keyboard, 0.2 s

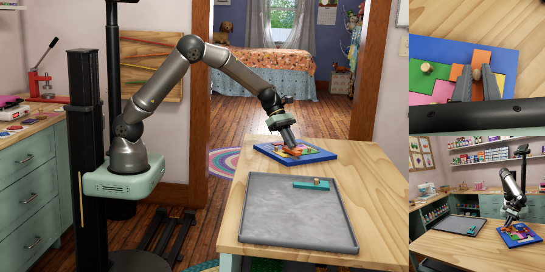R 340 460 1511, 41 77 -48, -76 0 -65, 13. Base. Camera 524, 1 28 96, 100 -3 0

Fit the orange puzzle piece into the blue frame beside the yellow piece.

> a1 f5 x13
